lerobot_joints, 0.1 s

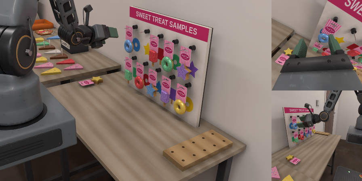R joints -44 35 121 34 -56 -44, 512 311 256, 94 25 -23, 33 -80 49, 66. Torso joints 542. Camera -63 -700 571, 52 73 -43, 82 -57 3
{"j1.pos": -43.8, "j2.pos": 35.2, "j3.pos": 120.6, "j4.pos": 34.5, "j5.pos": -56.2, "j6.pos": -44.2, "grip.pos": 70, "t1.pos": 541.6}

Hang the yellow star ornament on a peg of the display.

{"j1.pos": -43.6, "j2.pos": 33.9, "j3.pos": 121.1, "j4.pos": 31.0, "j5.pos": -49.6, "j6.pos": -50.4, "grip.pos": 70, "t1.pos": 541.6}
